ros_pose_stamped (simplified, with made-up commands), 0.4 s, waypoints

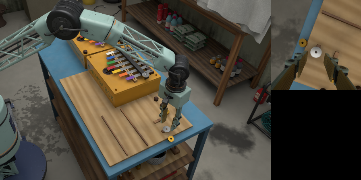R 813 -583 70, 0 0 -100, -24 97 0, 53. Base. Camera 206 -1215 1072, 39 62 -68, 86 -51 3
pose: {position: {x: 0.8127, y: -0.5829, z: 0.0698}, orientation: {x: 0.120, y: -0.993, z: -0.001, w: 0.000}}
gripper: {position: 0.0528}
base: {forward: 0.0000, left: 0.0000, turn_left: 0.000}

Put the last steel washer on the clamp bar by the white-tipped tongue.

pose: {position: {x: 0.8131, y: -0.5839, z: 0.0402}, orientation: {x: 0.121, y: -0.993, z: 0.000, w: -0.001}}
base: {forward: 0.0000, left: 0.0002, turn_left: 0.000}
